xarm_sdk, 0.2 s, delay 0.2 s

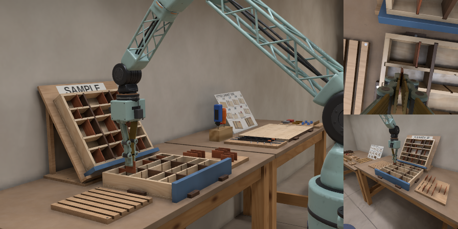R 866 -69 109, 0 0 -100, 3 -100 0, 3. Camera -177 1108 477, 58 -81 -12, -82 -58 -2
arm.set_servo_cartesian([865.8, -68.7, 108.8, -180.0, 0.1, 1.4])
arm.set_gripper_position(16)

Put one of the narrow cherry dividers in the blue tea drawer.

arm.set_servo_cartesian([865.9, -69.0, 104.5, -180.0, 0.0, 1.4])
arm.set_gripper_position(0)
